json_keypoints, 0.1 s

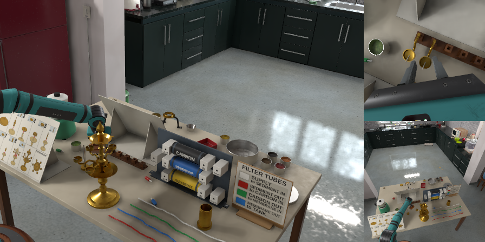R 698 30 92, 26 32 -91, 81 -58 3, 41. Base. Camera -71 -1615 1173, 54 70 -46, 81 -59 5
{"arm": {"points": [666.3, -8.2, 201.9, 672.7, 47.6, 91.6, 722.3, 12.2, 93.4]}, "base": [0.0, 0.0, 0.000]}

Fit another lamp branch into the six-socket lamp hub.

{"arm": {"points": [666.8, -9.2, 197.6, 673.2, 46.7, 87.3, 722.8, 11.2, 89.1]}, "base": [0.0, 0.1, 0.000]}
